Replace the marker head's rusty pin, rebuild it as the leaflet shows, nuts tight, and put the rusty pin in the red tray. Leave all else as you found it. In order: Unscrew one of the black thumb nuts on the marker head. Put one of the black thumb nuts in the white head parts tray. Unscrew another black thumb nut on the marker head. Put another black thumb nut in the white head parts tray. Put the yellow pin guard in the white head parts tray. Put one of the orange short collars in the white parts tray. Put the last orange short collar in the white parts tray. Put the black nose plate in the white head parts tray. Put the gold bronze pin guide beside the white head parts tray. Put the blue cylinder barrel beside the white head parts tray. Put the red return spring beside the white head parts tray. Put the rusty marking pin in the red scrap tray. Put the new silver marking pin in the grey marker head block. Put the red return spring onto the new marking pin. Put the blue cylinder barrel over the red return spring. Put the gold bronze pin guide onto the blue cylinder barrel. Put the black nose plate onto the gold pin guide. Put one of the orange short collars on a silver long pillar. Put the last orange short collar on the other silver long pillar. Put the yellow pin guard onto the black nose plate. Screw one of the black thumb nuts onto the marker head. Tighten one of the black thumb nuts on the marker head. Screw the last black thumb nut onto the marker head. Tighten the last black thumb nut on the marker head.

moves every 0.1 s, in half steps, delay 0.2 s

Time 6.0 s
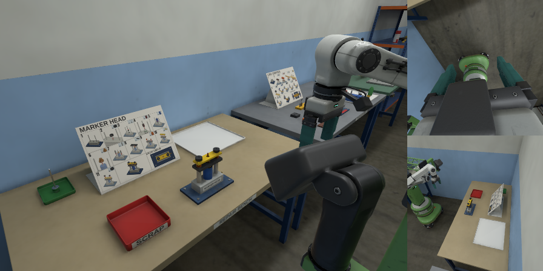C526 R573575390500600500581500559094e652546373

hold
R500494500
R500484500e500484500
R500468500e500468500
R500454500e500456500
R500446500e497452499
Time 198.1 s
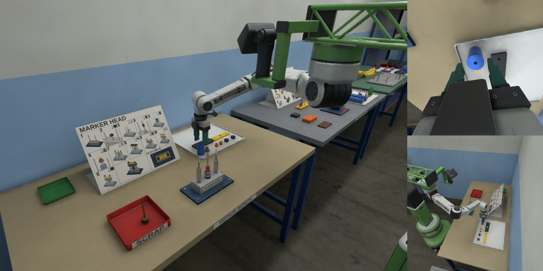C526 R496649532500600500433500574054e577562534

hold
R500512500
R501524502
R500532500
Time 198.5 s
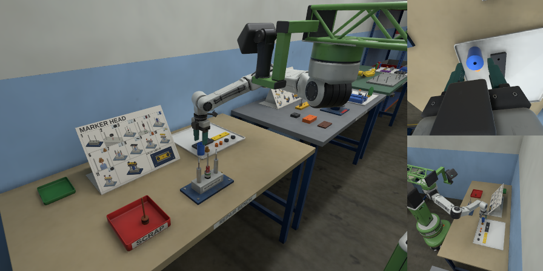C526 R496651532500600500433500574054e577562533

R500528500
R500516500
R502506499
hold
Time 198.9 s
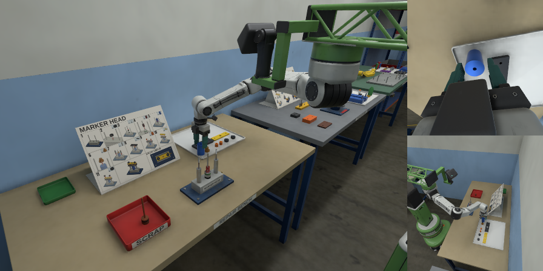C526 R496656532500600500433500574054e576566533

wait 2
R500498500500500500460
R500498500500500500460
R500498500500500500460
hold
R500500500500500500460
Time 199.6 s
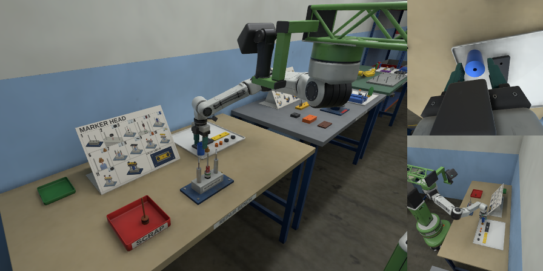C526 R496656532500600500433500574045e576566533

R500500500500500500460
R500500500500500500490
R500500500500500500490
R500490500500500500490
R500472500e499476503
R501446493
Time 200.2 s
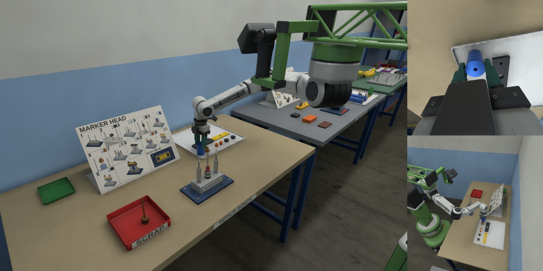C526 R496656532500600500433500574042e576566533

R502422479
R505410458
R507410438e507442506
R509420422
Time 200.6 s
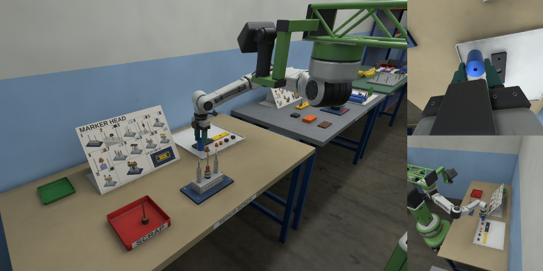C526 R496641528499600501433499574042e578557534

R509428413
R511434406e491456495
R512438403e483456492
R510444399e478462490
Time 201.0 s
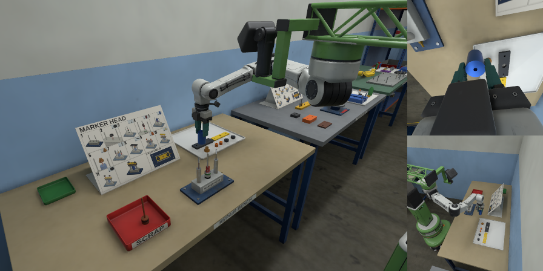C526 R498625510499600501433499574042e578546534

R510448399e473466488
R512454394e465472485
R512458394e460476483
R511464392e454476479
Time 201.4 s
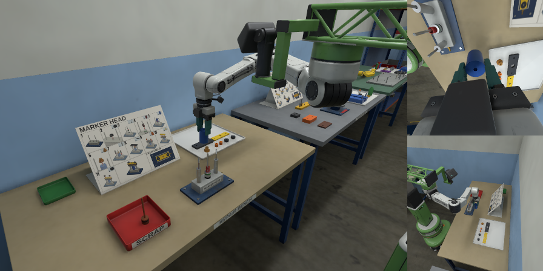C526 R500615492500600501433499574042e573539532

R510472395e447480475
R510484410e449488474
R507500438e464498483
R504508465
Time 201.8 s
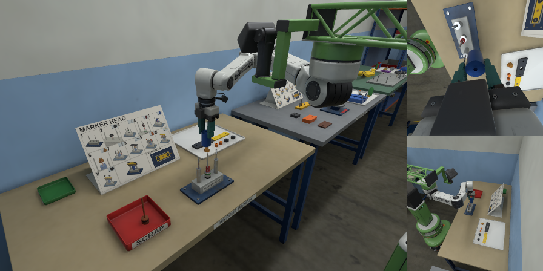C526 R503609467500600501433499574042e563535527

R502506486
R500500496
hold
hold
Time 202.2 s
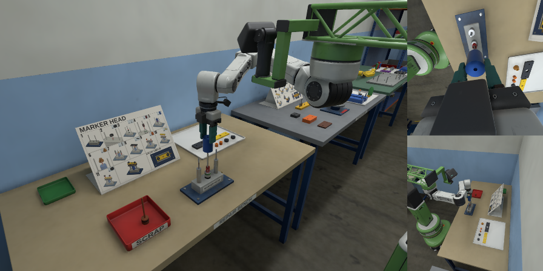C526 R503610463500600500433500574042e560535526

R500508500
R500518500
R500526500
R500530500
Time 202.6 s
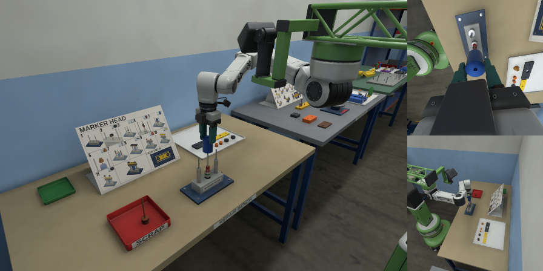C526 R503613463500600500433500574042e559537526

R500540500
R502552499
R502560499e495536502
R500560500e494534501
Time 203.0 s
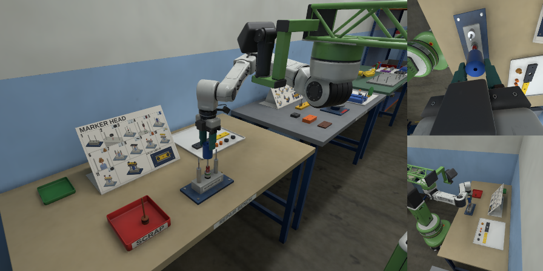C526 R503622463500600500432500574042e558543526

R500558500
R500560500
R500558500
R502556499
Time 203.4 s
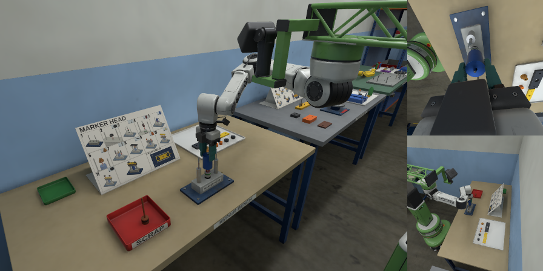C526 R503635463500600500433500574042e557551526

R502544499
R500528500
R500512500
hold
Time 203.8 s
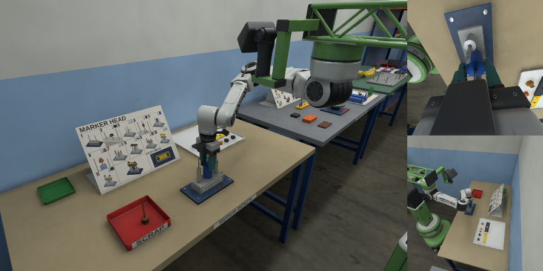C526 R503643463500600500433500574042e556559525

hold
R500502500500500500512
hold
hold
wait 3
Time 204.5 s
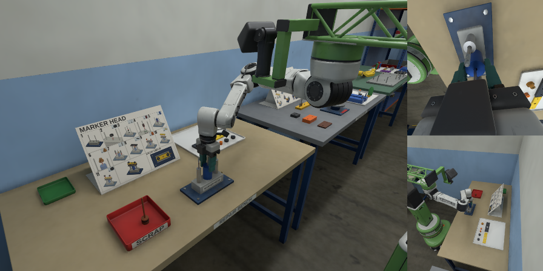C526 R503644463500600500433500574042e556559525

hold
hold
R502490499e497488499
R502472499e501476502
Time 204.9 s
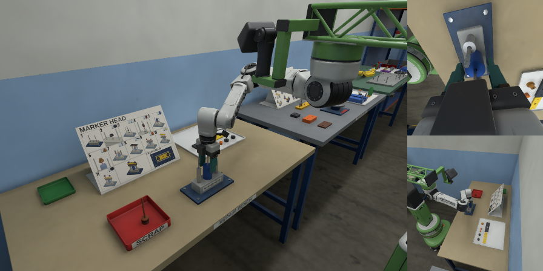C526 R503644463500600500433500574054e556559525

R500448500e502460504
R500428500
R500420500
R500418500
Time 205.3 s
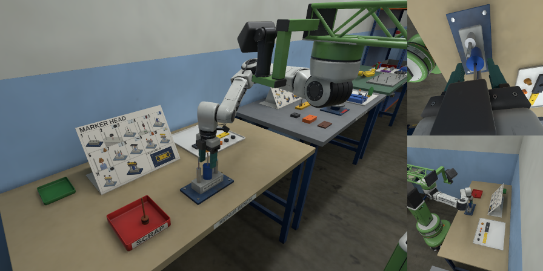C526 R503635463500600500433499574054e557552526

R500436511
R500460530e524468509
R500484559e541482519
R501502585e554496524
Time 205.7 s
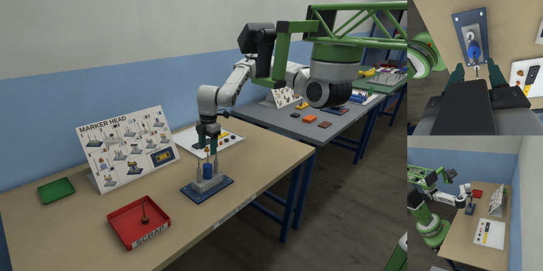C526 R503621466500600500432499574054e560543527

R501514600e562504525
R501522605e561508523
R501528605e555514520
R501532605e543516514
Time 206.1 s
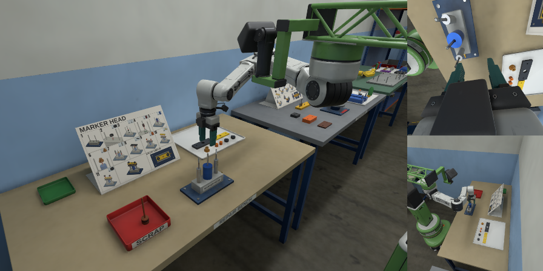C526 R503624488500600500432500574054e572543532

R502534602e541520513
R502538602e533522510
R501542600e527522508
R502548598e522528505
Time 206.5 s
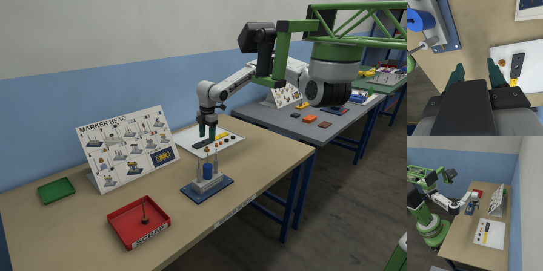C526 R503631507500600500432500574054e581547535

R501552596e515532504
R501558591
R500566583
R500578570
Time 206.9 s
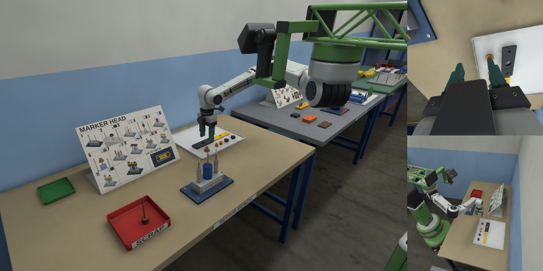C526 R504642528500600500432500574054e584554536

R500572550
R499558527e489534494
R500534509e488514497
R499514503e493504499
